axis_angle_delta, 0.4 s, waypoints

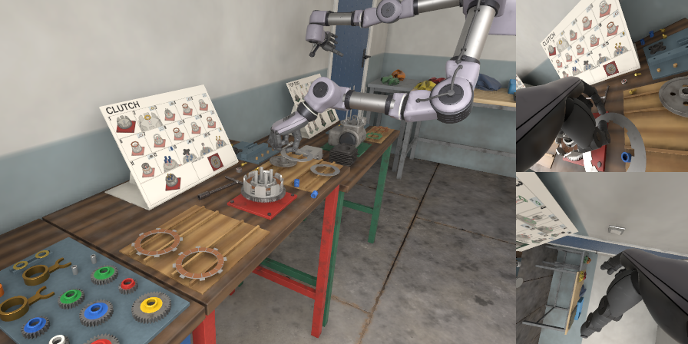R 643 -365 338, -59 -67 -45, 68 -71 16, 96, tips 15 -12 123, 26 105 124, 5 106 125, -16 106 122, -40 102 103. L 463 498 107, 3 1 -100, -89 -46 -3, 3, tips 15 -32 109, 22 -56 110, 5 -44 63, -12 -43 56, -28 -40 51. Base. Camera -16 1408 492, 48 -78 -40, -84 -53 2

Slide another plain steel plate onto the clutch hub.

right position: 0.0 0.0 0.0; thumb: 0.0 0.0 0.0; index: 0.0 0.0 0.0
left position: 2.6 13.8 2.0; rotation: 0.13 -0.33 0.94 6.4; gripper: 0.0; thumb: 0.2 -1.1 -0.6; index: -0.1 0.9 -0.6; middle: 0.0 0.0 0.0; ring: 0.0 0.1 0.1; little: 0.0 0.1 0.0
base: 0.0 0.0 0.0
